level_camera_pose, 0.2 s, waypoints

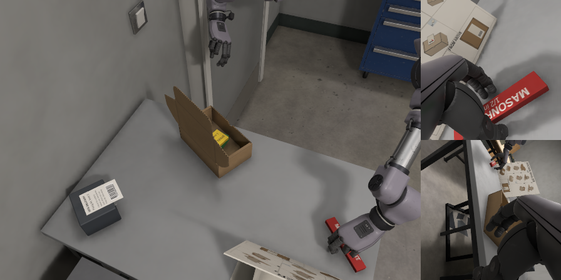R -21 896 1111, -35 87 -35, 45 -17 -88, 58, tips 15 11 124, 24 83 125, 5 83 125, -11 40 66, -27 38 60. L 328 997 407, 0 100 0, 94 0 33, 51, tips 15 -14 124, 23 -79 125, 5 -80 125, -11 -40 66, -27 -37 60. Base. Camera 1012, -4 78 62, 100 5 0
R495724528465587465545483412058t500500500i500500500m500500500r500500500l500500500 L582749352500600500594500533051t500500500i500500500m500500500r500500500l500500500 B500500500

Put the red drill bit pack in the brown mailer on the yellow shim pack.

L582749352500600500594500533044t500495500i500505500m500505500
